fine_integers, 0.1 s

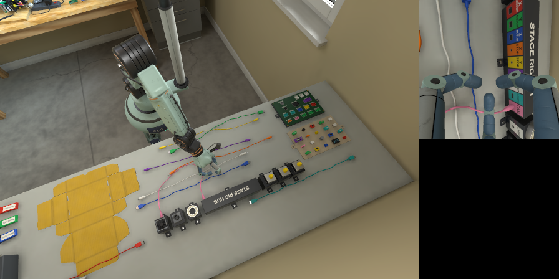R 470 185 78, 51 31 -80, 79 -53 30, 25, tips 0 -21 132, 17 10 132, -18 10 132. Base. Camera 742 89 1019, -42 13 -90, 38 92 -4
47042,18513,7798,-25554,-15187,-9930,2495,0,-2055,13232,1746,1000,13240,-1806,1022,13227,0,0,0

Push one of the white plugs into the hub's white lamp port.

45836,20917,7790,-23774,-17022,-9571,2505,0,-2055,13233,1753,1013,13234,-1812,1035,13220,3,0,0
